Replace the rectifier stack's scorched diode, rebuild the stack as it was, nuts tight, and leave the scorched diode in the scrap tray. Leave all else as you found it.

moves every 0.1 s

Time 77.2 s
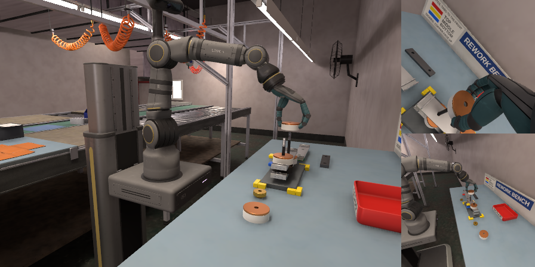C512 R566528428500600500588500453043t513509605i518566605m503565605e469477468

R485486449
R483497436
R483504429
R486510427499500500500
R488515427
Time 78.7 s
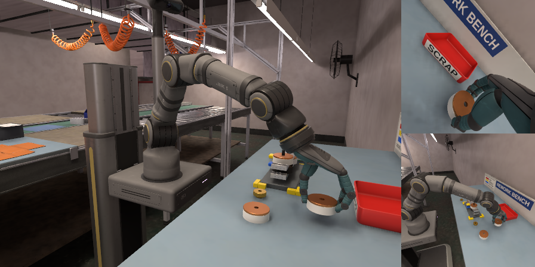C512 R558558360500600500588500453043t512510605i518566605m503565606e486492430

R500524497
hold
hold
hold
hold
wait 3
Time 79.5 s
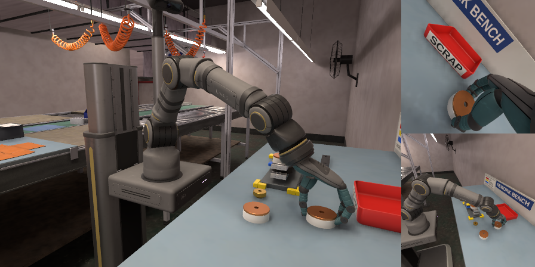C512 R558562360500600500588500453043t512510605i518566605m503565606e486493428

R500499501
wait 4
R500500500t500510499i500493499m500496499
Rt501500500i500499500m500499500
Rt500499500i500501500m500501500
Rt500499500i500502500m500502500
Rt500499500i500502500m500503500
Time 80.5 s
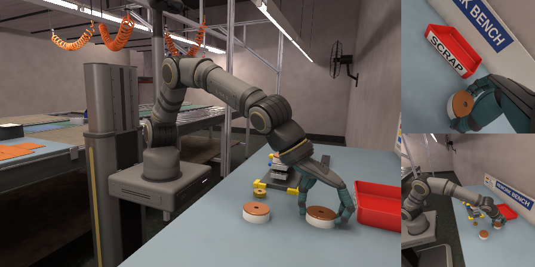C512 R558562360500600500588500453048t512507605i518568605m503567606e486493428

Rt500498500i500503500m500503500
R500496500t500493500i500508500m500510500
R500491500t500492500i500510500m500511500
R500484500t500495500
R501477501
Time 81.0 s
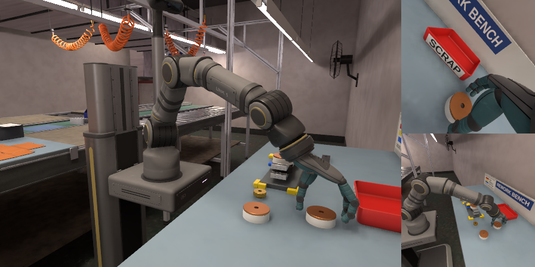C512 R558560360500600500588500453066t512499605i518578605m503578606e486492429

R502471510
R504465521
R506462536
R507461547
R506462556t501500500
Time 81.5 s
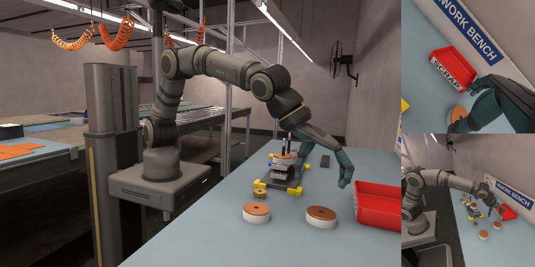C512 R560546371500600500588500453067t512499605i518579605m503579606e484487437

R503463560
R500465562
R496468563
R492471564
R489475563
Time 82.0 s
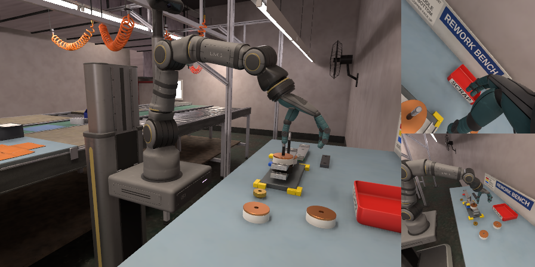C512 R560533396500600499588499453067t513499605i518579605m503579606e477479455

R487484556
R488496545
R491516529
R495533515
R498540505
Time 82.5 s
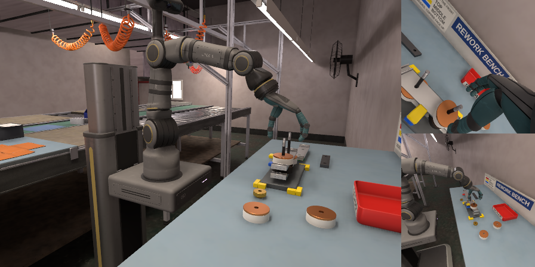C512 R556536411500600500588500453067t513499605i518579605m503579606e469477466

R500537501
R500525499
hold
R500505499
hold
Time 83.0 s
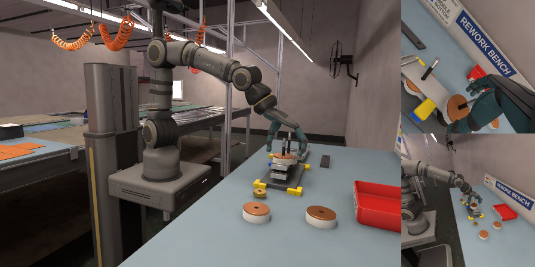C512 R556544411500600500588500453067t513499605i518579605m503579606e470477465

hold
hold
hold
hold
R500500498
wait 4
R500506500t500504500i500495500m500495500
R500512500
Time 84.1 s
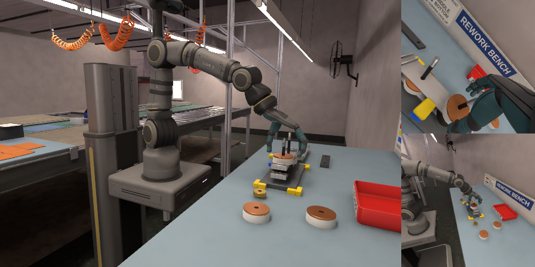C512 R556545411500600500588500453062t513501605i518576605m503576606e470477465

R500515500t500504500i500495500
R500513500t500504500i500495500m500495500
Rt500504500i500495500m500495500
Rt500504500i500495500m500495500
R500501499t500504500i500495500m500495500
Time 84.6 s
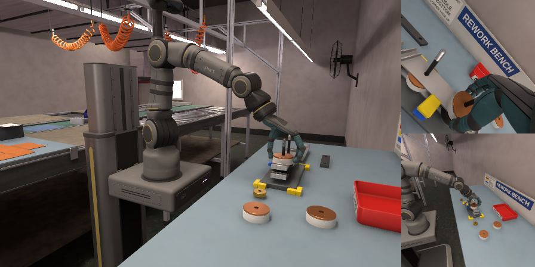C512 R556548411500600500588500453050t513506605i518569605m503569606e471477464

Rt499500500i500495500m500494500
Rt500499500i500495500m500494500
Ri499500500m500494500
Rt500505500i500498500m500499499
Rt500514499i500494499m500498499
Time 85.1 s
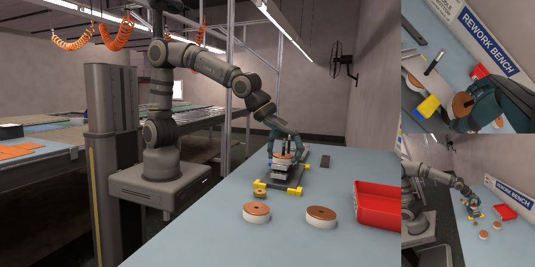C512 R556549411500600500588500453046t513506605i518566606m503565606e471477464

Rt501521498i500489498m500496498
Rt501520498i499488498m501494498
Rt501521497i499486498m501491498
hold
R500495500
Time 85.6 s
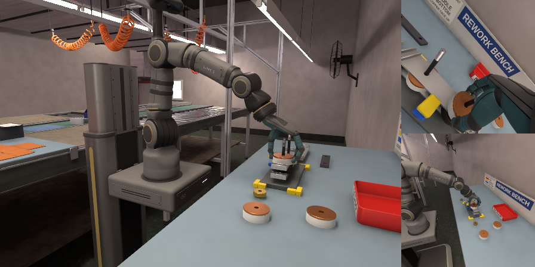C512 R556549411500600500588500453044t513508605i518565606m503564605e471477464

R500487499
R500476499
R500464499
R500456499
R500452499
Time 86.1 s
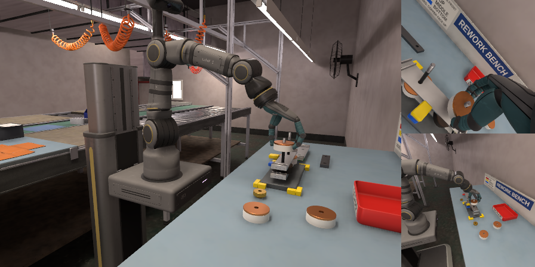C512 R556538411500600500588500453043t513508605i518565606m503564606e469477465

R499458493
R496471482
R493488466
R491503452
R490513442
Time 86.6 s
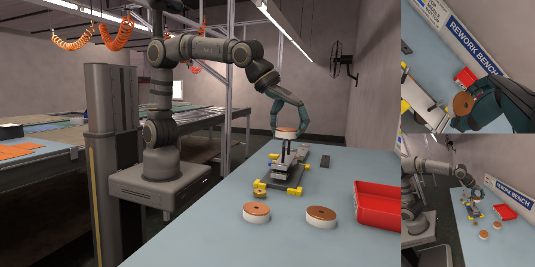C512 R554530401500600500588500453043t513508605i518564606m503564606e470477463

R489519437
R490523435
R491525435
R492526436
R493527437
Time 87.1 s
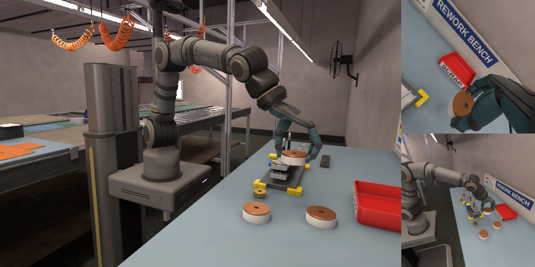C512 R550538378500600500588500453043t513508605i518564606m503564606e478480449

R494528437
R496530437
R497531438
R498533439
R499534445
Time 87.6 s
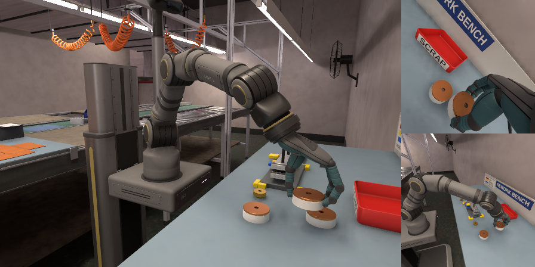C512 R548551351500600500588500453043t513508605i518564606m503564606e485491430

R500534454
R501530467
R501525481
R500517492
R500509498
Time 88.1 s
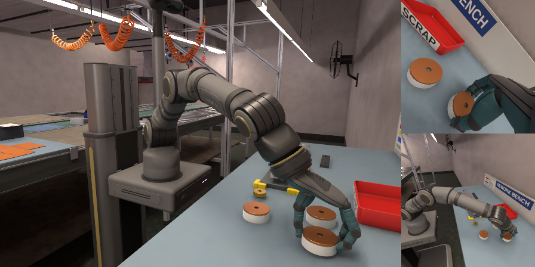C512 R548562340500600500588500453043t513508605i518564606m503564606e488503419

hold
hold
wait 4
R500499501
hold
hold
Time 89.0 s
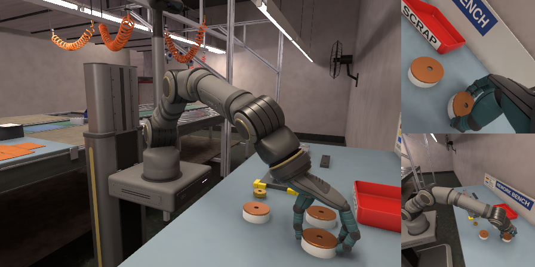C512 R548562341500600500588500453043t513508605i518564606m503564606e487503419

hold
R500500500t500515498i499490498m500494499
Rt500505500i500497500m500498500
Rt500499500i500501500m500501500
Rt500499500i500502500
Rt500499500i500502500m500502500
Rt500498500i500502500m500503500
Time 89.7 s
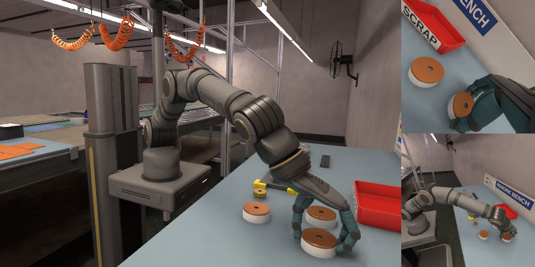C512 R548563341500600500588500453048t513506605i518567606m503566606e487503419

R500496500t500495500i500507500m500507500
R500492500t500491500i500512500m500513500
R500484500t500487499i500516499m500516499
R501476502t500488499i499514499m500515500
R503464509t500494499m500509499
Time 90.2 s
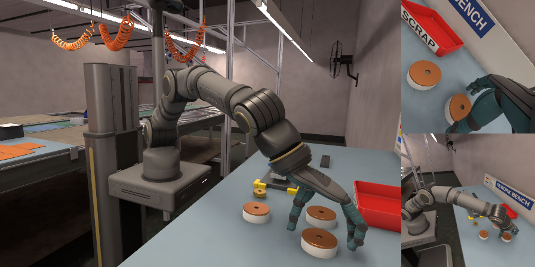C512 R548559341500600500588500453079t513492604i518584605m503584606e487502420

R506454518
R509450530
R511451541
R513456549
R513460555
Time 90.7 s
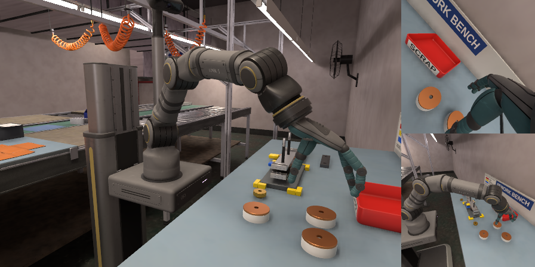C512 R551541352500600499588500453081t513491604i517587605m503588605e487493429

R513465558
R512469560
R510473562
R509476563
R507480565
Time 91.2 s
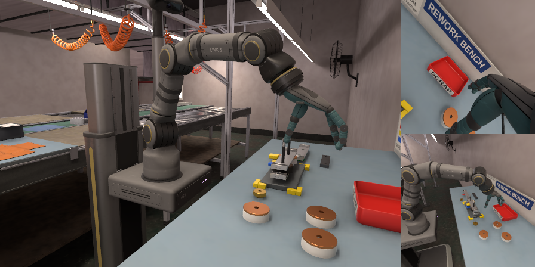C512 R556529376500600499588499453081t513491604i517587605m503588605e482482446

R506484566
R504490567
R503495568
R501504567
R499513565
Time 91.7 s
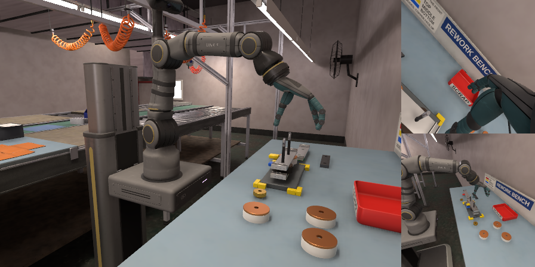C512 R558525402500600499588499453081t513491604i517587605m503588605e472477461

R498527559
R497539551
R497551537
R498557524
R499553513
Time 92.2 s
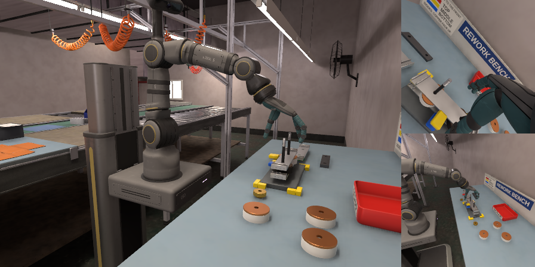C512 R558540421500600499588500453081t513491604i517587605m503588605e466477468

R499544505
R500532502
R500522500
R500513499
hold
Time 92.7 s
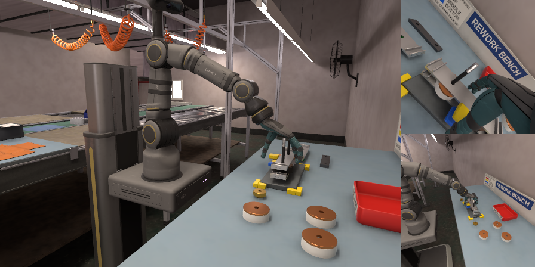C512 R558553423500600500588500453081t513491604i517587605m503588605e469477466

R500502499
hold
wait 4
R500500498
hold
hold
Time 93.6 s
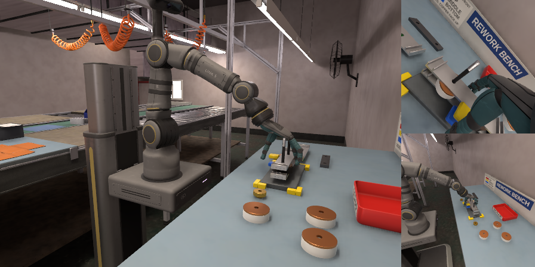C512 R558554423500600500588500453081t513491604i517587605m503588605e469477466

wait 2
Rt500508501i500495501m500494501
hold
Rt500507500i500496500m500495500
Rt500505500i500497500m500496500
Rt500505500i500497500m500496500
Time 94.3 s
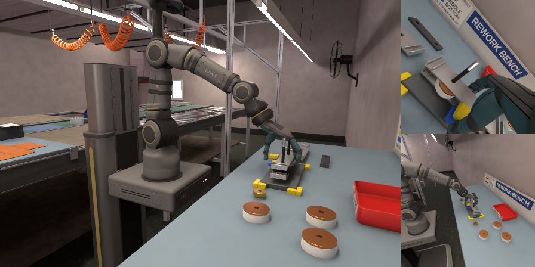C512 R558554423500600500588500453069t513500604i517581606m503581605e469477466

Rt500506500i500496500m500495500
Rt500505500m500495500
Rt500505500i500497500m500495500
Rt500499500i500502500m500495500
Rt500505500i500498500m500499500
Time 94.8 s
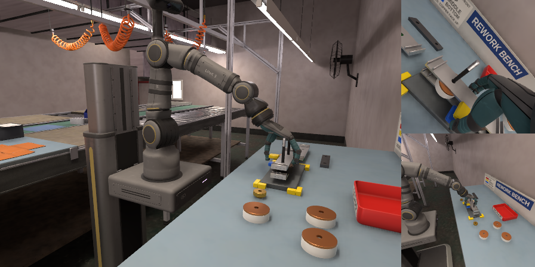C512 R558554423500600500588500453060t513504604i517578606m503575606e469477466

Rt500514500i500493501m500497500
Rt501523498i500487500m500495499
Rt501522498i500487500m500493499
Ri500486500m500492499
Rt501521497
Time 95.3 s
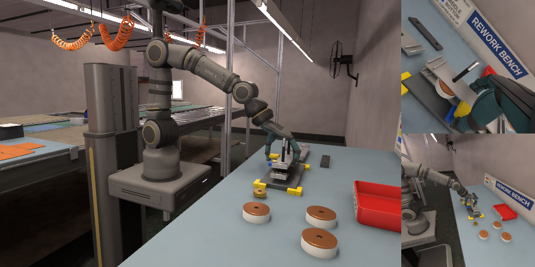C512 R557554423500600500588500453055t513507605i518576605m503573605e469477466

hold
Rm501496499
hold
R501498499
R501490499
